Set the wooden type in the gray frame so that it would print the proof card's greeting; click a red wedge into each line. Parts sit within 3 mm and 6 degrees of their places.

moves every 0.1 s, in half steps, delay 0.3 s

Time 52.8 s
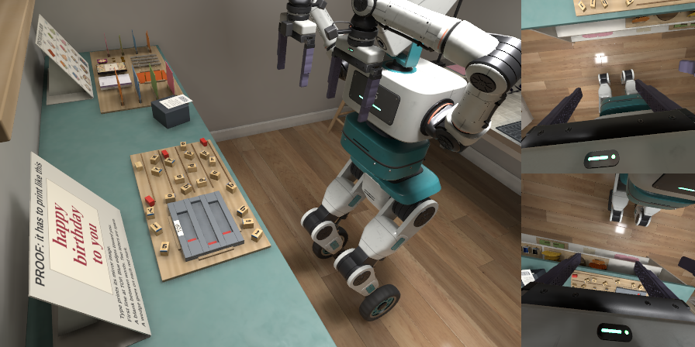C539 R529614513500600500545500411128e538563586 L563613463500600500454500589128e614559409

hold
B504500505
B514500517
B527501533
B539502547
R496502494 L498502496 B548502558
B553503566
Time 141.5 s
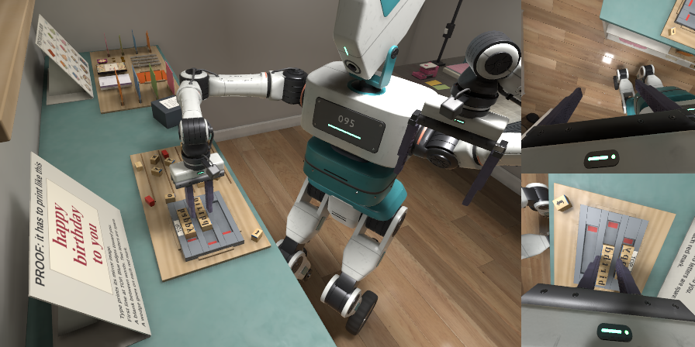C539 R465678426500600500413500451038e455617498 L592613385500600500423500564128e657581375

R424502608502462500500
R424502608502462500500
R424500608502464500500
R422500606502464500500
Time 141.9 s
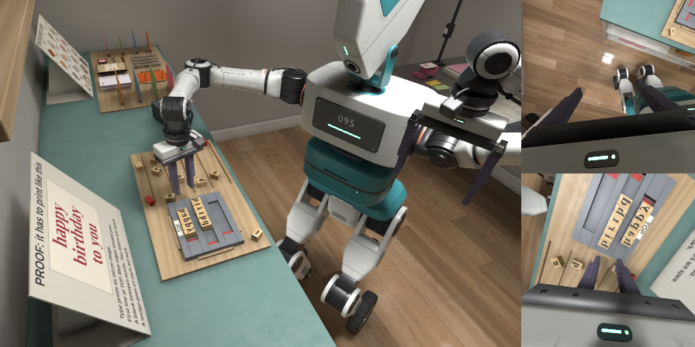C539 R448677449500600499429499430038e455618521 L592613385500600500423500564128e657581375

R422500606500462500500
R424502606500464500500
R429504600502466502500
R444512579502472502500
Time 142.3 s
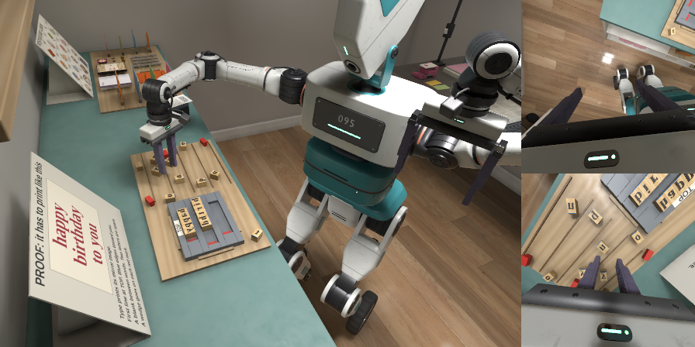C539 R432677473500600500451500413038e460619540 L592613385500600500423500564128e657581375

R459520556502480500500
R478520531502488500500
R491518510
R498516500
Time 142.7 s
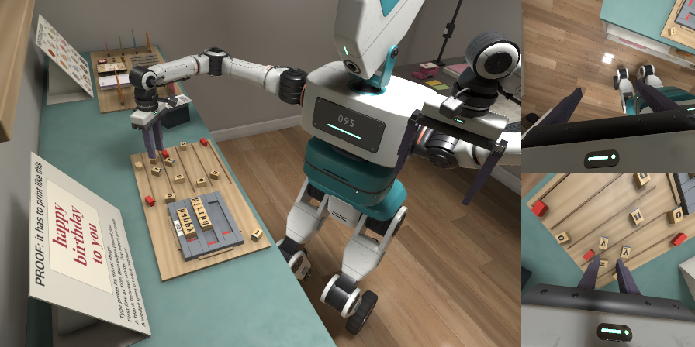C539 R418679493501600499472499404038e465620551 L592613385500600500423500564128e657581375

R500512500
R500506500
hold
hold
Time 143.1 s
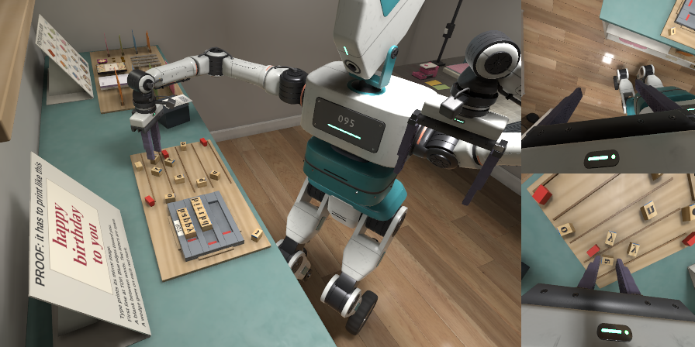C539 R416683495501600500475500403038e466620552 L592613385500600500423500564128e657581375

R500502498
R500506498
R500512500500502500500
R500514500
R500516500
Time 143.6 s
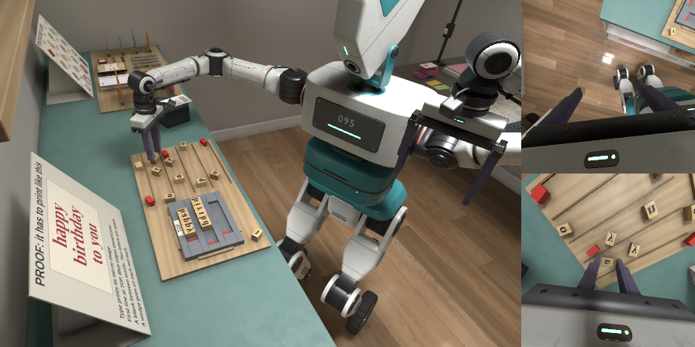C539 R416684495500600500475500403038e466620552 L592613385500600500423500564128e657581375

R500516500500500500462
R502510500
R500504500
hold
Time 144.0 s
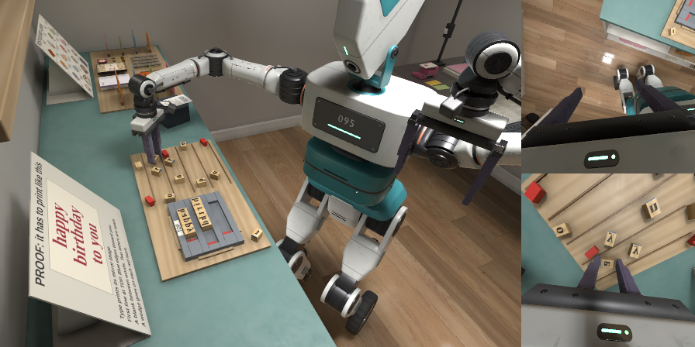C539 R416687495500600500474500403038e466621552 L592613385500600500423500564128e657581375

hold
hold
R500498500
R500484500
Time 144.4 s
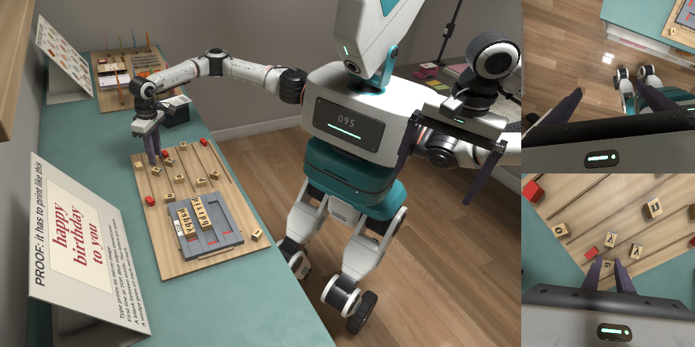C539 R416688495500600500474500403029e466621552 L592613385500600500423500564128e657581375

R502468498
R506452492500502500500
R515444479500506500500
R533454452500514500500
R550472428500524500500e484490469 Le498500500
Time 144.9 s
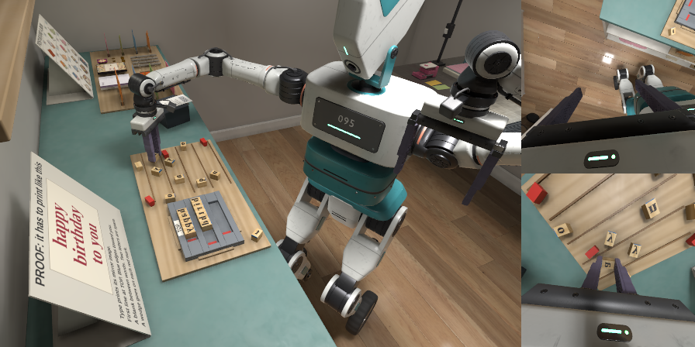C539 R416684495500600500474500403029e466620552 L592613385500600500423500564128e657581375

R563486411500528500500
R567494403500530500500
R569502401500532498500
R569502399498532498500
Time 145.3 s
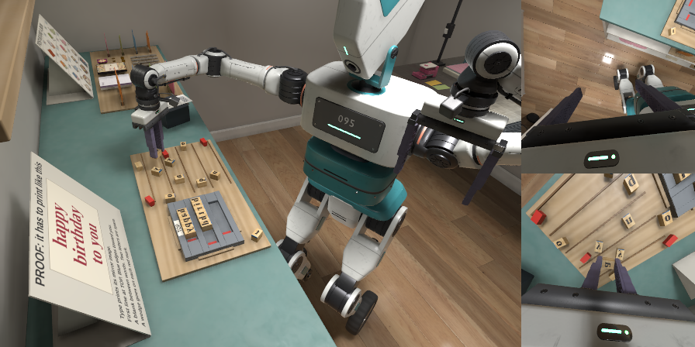C539 R423675485500600500464500407029e463619548 L592613385500600500423500564128e657581375

R571500402498532498500
R569500401498532500500
R569500401500530500500e484492413
R569500401500530500500e489490407
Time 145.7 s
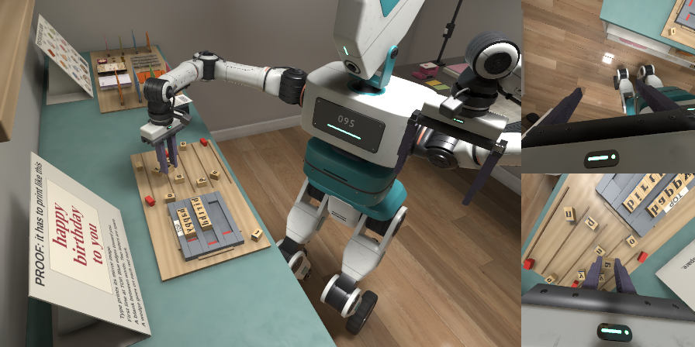C539 R438674464500600501443500418029e458618535 L592613385500600500423500564128e657581375

R567498399498532500500e497490406
R569502401498532500500
R567500403498532500500
R565500407498530500500
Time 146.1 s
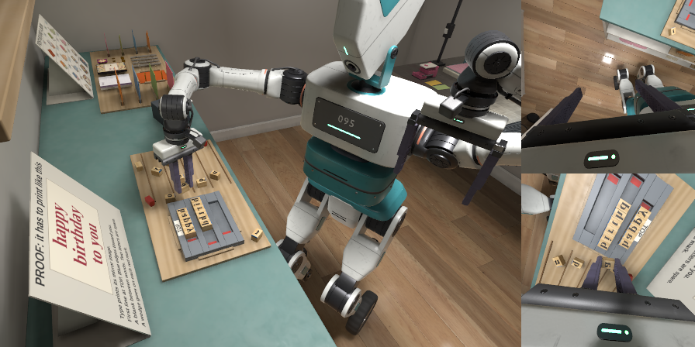C539 R453674442500600501426501433029e454617515 L592613385500600500423500564128e657580375

R552510425498524500500
R537514448498516500500
R517512473498508500500
R505510490
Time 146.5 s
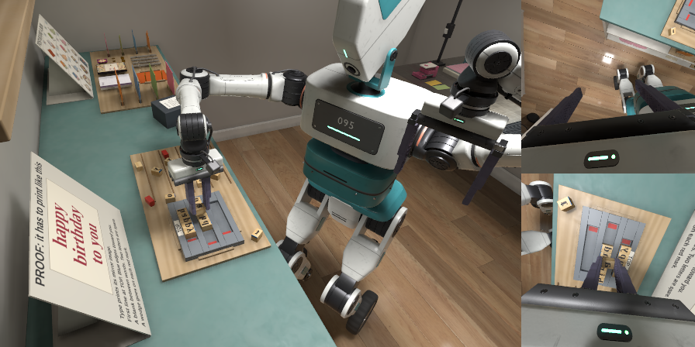C539 R467674420500600501412500453029e456616494 L592613385500600500423500564128e657581375

R502512498
R500512500
R500508500
hold
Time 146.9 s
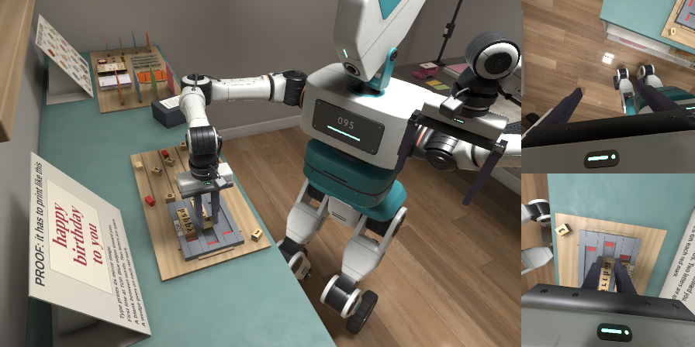C539 R472677413500600500409500460029e458616486 L592613385500600500423500564128e657581375

hold
hold
R500512502 Le504492508
R500522502500502500500
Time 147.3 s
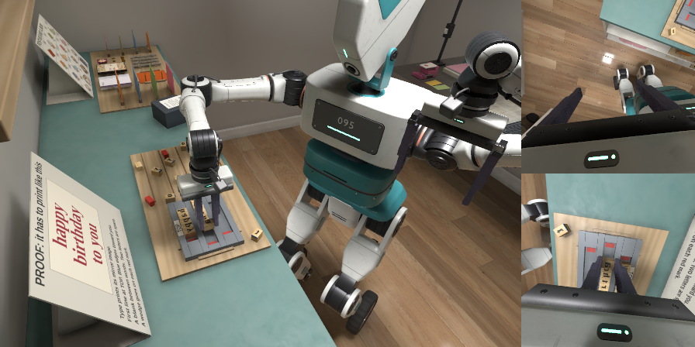C539 R472679413500600500409500459029e458617486 L592613385500600500423500564128e657581375

R500526500
R500522500
R500518502
R498514502
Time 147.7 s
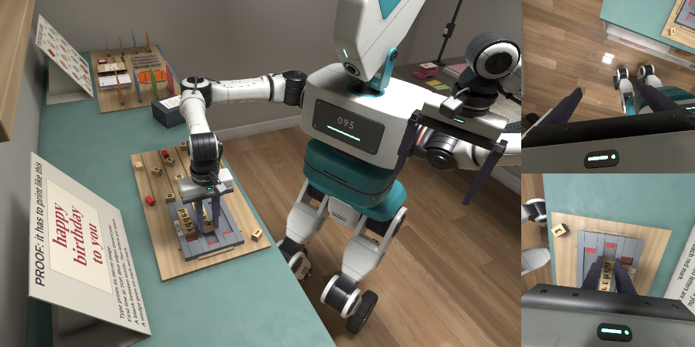C539 R473682413500600500408500460029e458618486 L592613385500600500423500564128e658580376

R498510504
R498504504500500500510
R498500504500500500509
hold
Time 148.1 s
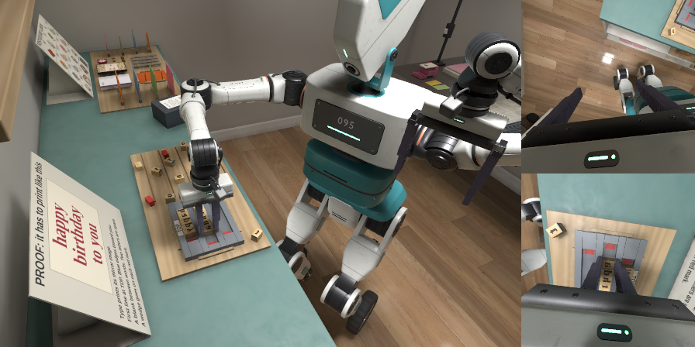C539 R472686413500600500408500460029e458620487 L592613385500600500423500564128e658580376

hold
hold
hold
hold
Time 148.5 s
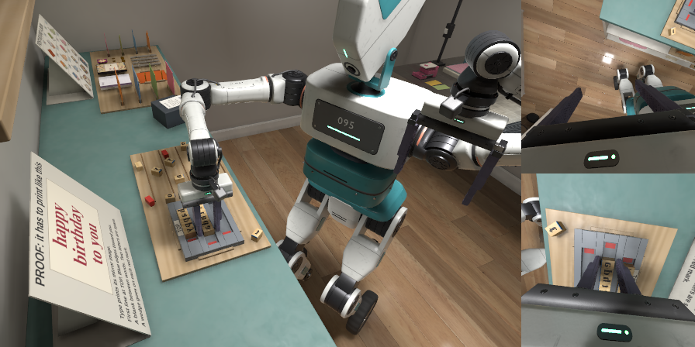C539 R472686414500600500408500460039e457621488 L592613385500600500423500564128e658580376

hold
R500490500
R500478500
R494468508500502500500
R485464519500506500500
R466470542500514500500
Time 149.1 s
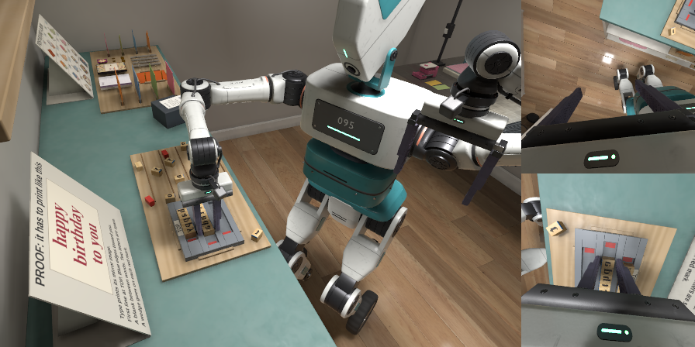C539 R472685414500600500408500460038e457620488 L592613385500600500423500564128e658580376

R447480563500522500503
R434492581500528498500
R429500588500530498500
R429502588502530500500
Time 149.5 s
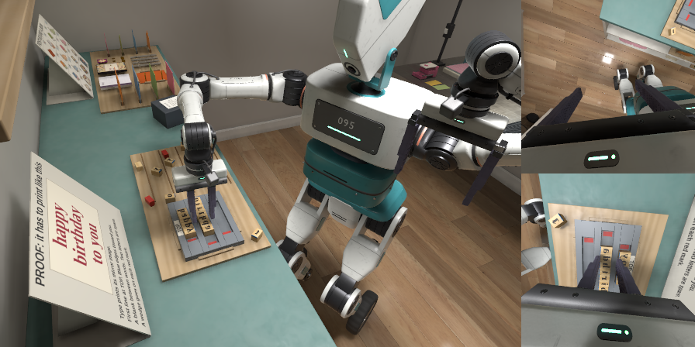C539 R467678421500600500406499467038e456617493 L592613385500600500423500564128e658580376

R427500588502530500500
R427500588500530500500
R427500590500530500500
R427500588502530500500
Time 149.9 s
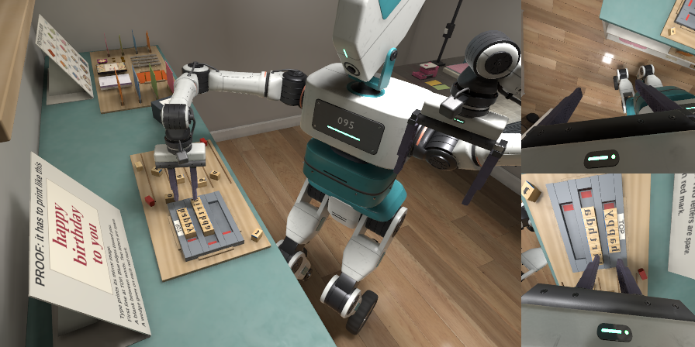C539 R451677440500600500401500489041e454618512 L592613385500600500423500564128e658581376

R427500588502528500500e517496563
R429502586502528502500
R432504583502528502500
R444512567502522500500
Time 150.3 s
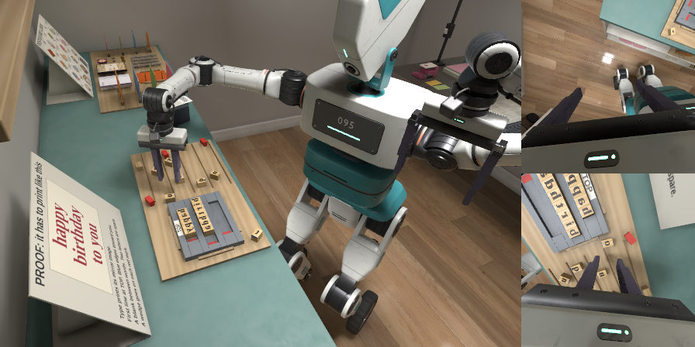C539 R436677460501600500401501512041e456620530 L592613385500600500423500564128e658581376

R462520546500516500500
R481520525500510502500
R491518510
R498514500
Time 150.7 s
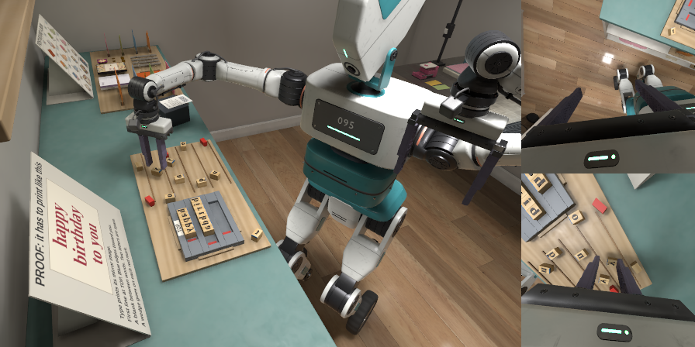C539 R423678475501600500404501529041e460620540 L592613385500600500423500564128e658581376

R500512500
R500508500
hold
R500500498
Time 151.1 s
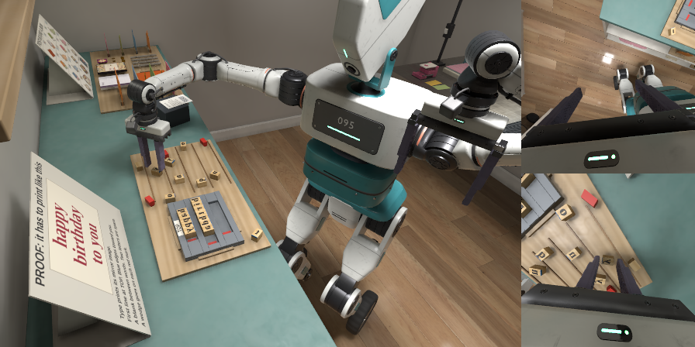C539 R421682478500600500406500533041e461621542 L592613385500600500423500564128e658580376

hold
hold
hold
R500516500
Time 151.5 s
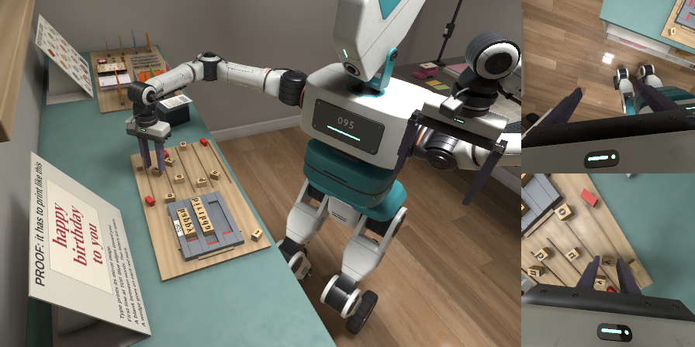C539 R421683478500600500406500533041e461621542 L592613385500600500423500564128e658580376

R500532498500500500460
R500524500
R500508500
hold
hold
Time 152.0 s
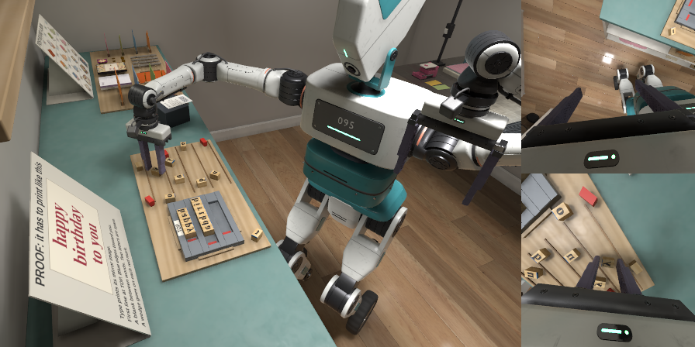C539 R421687478500600500406500533041e461622542 L592613385500600500423500564128e658580376

hold
R500496500
R500484500
R502468498
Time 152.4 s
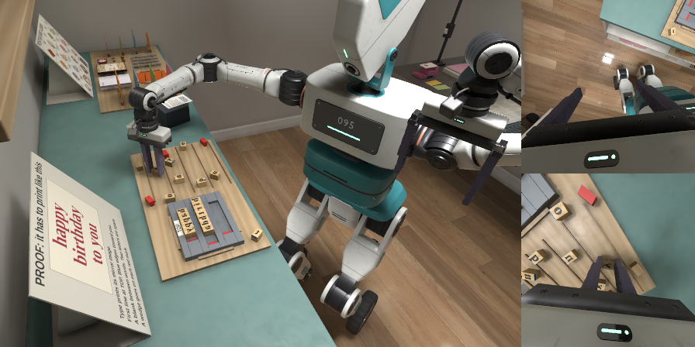C539 R421688478500600500406500533029e461622542 L592613385500600500423500564128e658580376

R509452490500496500500
R517444479500492498500
R536454454502486498500
R556472429502478500500
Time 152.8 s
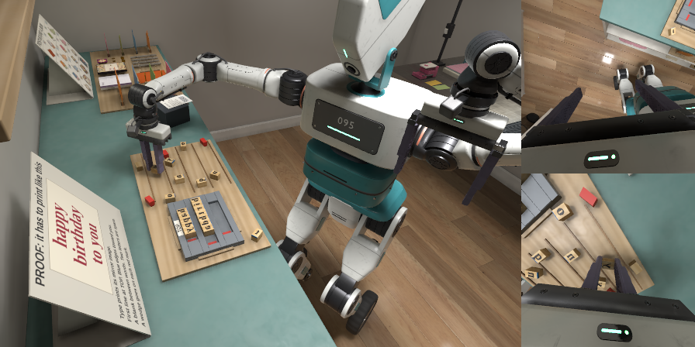C539 R421684478500600500406500533029e461621542 L592613385500600500423500564128e658580376

R569488413500474500500e483490445
R573496406500472500500e483488437
R575500404500470500500e484492427
R577500404498468498500e488492425
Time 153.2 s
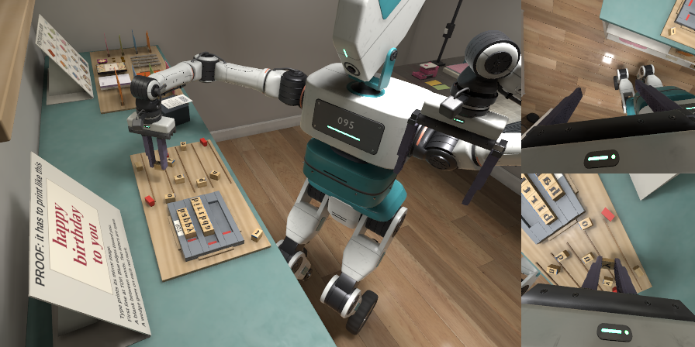C539 R428675468500600500403500523029e458619536 L592613385500600500423500564128e658580376

R577500404498470498500
R577500404498470500500
R577500404500470500500
R575500404500470498500
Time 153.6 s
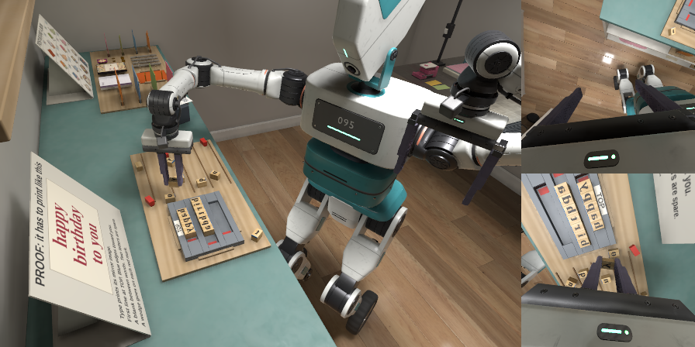C539 R443674450500600501400500503029e455617520 L592613385500600500423500564128e658580376

R575502406498470498500
R571504410498472500500
R556508427498478502500
R541512448498484500500
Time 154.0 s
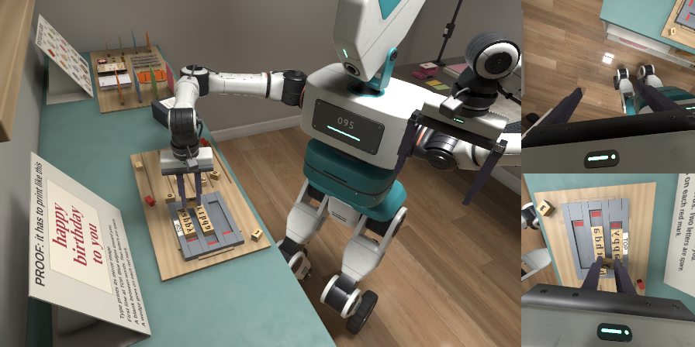C539 R459674428500600501402500480029e455616499 L592613385500600500423500564128e658580376

R521512473
R506510492498498500500
R500512500
R498512500
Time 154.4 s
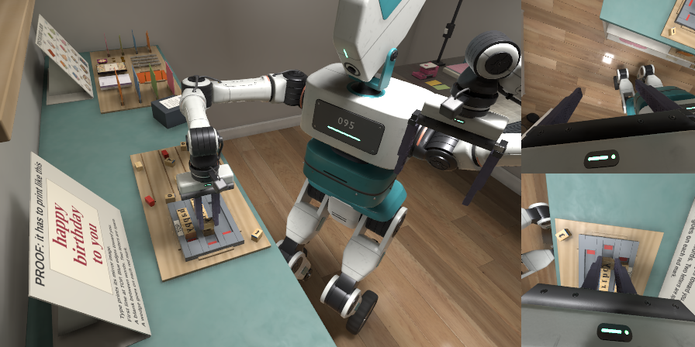C539 R474676409500600501408500461029e459617482 L592613385500600500423500564128e658580376

R498508500
R500502500
hold
hold
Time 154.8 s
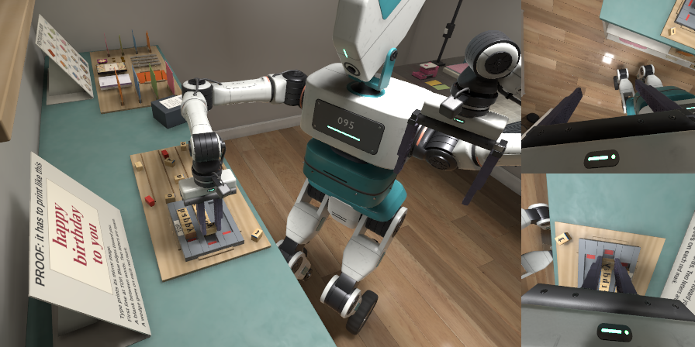C539 R475678408500600500408500460029e459618482 L592613385500600500423500564128e658580376

R500502500500506500500
R500504500500510500500
R500514500
R500520500
R500522500
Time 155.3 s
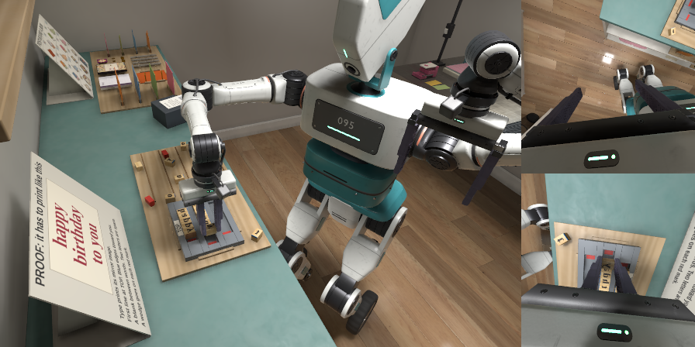C539 R475679408500600500408500460029e459618482 L592613385500600500423500564128e658580376

R500522500
R500518500
R500514500
R500512504
